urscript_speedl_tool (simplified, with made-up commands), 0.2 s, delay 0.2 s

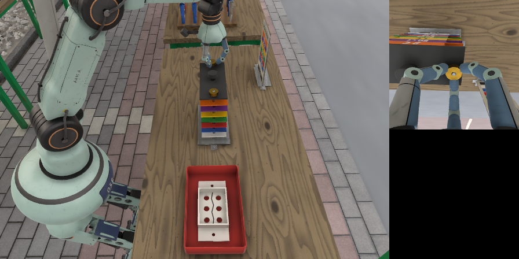R 32 580 869, 0 100 -1, 48 0 87, 24, tips 0 -20 145, 17 10 145, -17 10 145. Base. Camera 823, -4 73 68, 100 5 0

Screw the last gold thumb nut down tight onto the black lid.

speedl(in_tool([0.005, 0.000, 0.001, 0.02, -0.01, 2.09]), a=5)
rq_move(238)
set_thumb([0.000, 0.000, 0.000])
set_index([0.000, 0.000, 0.000])
set_middle([0.000, 0.000, 0.000])
set_base([0.000, 0.000, 0.00])
